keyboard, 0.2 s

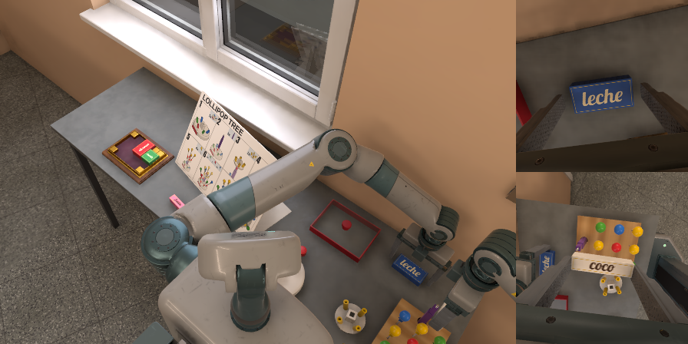R 430 930 333, 0 100 0, -68 0 -74, 94. L 470 1178 543, 0 100 0, 72 0 -69, 119. Base. Camera 1208, 1 80 61, 100 -1 0

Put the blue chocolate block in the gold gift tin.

R> x14
